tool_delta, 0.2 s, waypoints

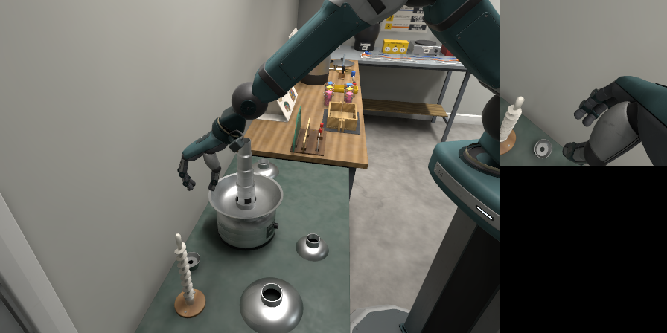R -120 450 609, -2 100 -8, -98 0 20, 35, tips 15 22 124, 24 72 126, 6 72 125. Base. Camera 785, 0 55 84, 100 1 0

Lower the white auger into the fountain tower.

R547513520499494484501t500500500i500500500m500500500 B500500500
